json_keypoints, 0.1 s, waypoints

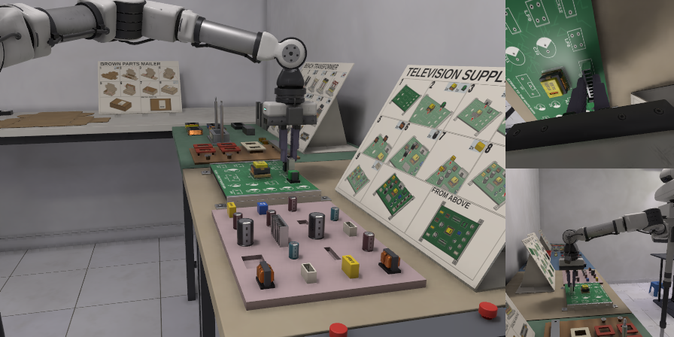R 751 311 65, 0 0 -100, 98 20 0, 12. Base. Camera 659 -623 279, 1 97 -25, 100 -1 0
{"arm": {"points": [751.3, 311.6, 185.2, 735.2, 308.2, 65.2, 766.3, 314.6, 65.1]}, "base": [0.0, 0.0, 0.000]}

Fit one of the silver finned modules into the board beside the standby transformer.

{"arm": {"points": [752.3, 311.7, 177.4, 742.1, 309.5, 57.4, 761.7, 313.5, 57.3]}, "base": [0.5, 0.4, 0.000]}
